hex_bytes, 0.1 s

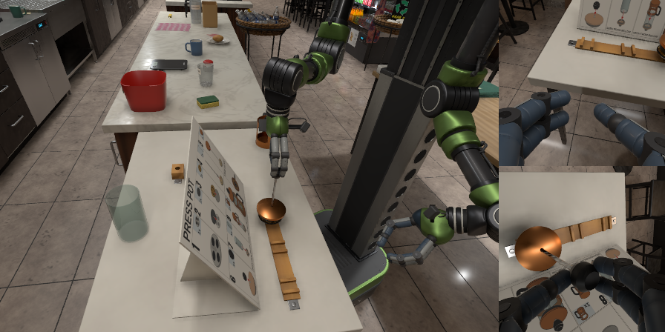R 94 455 564, 4 82 -58, 6 -58 -81, 20, tips 0 -18 144, 12 20 146, -12 19 147. L 361 550 400, -79 57 -21, -26 0 97, 24, tips 0 21 146, 12 -20 147, -12 -20 146. Base. Camera 642, 3 62 79, 100 -5 0

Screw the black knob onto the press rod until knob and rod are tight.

8078048047F4662A56F48800800800800800800800800800800800800800800800CF7800800800800800800800800800800800800
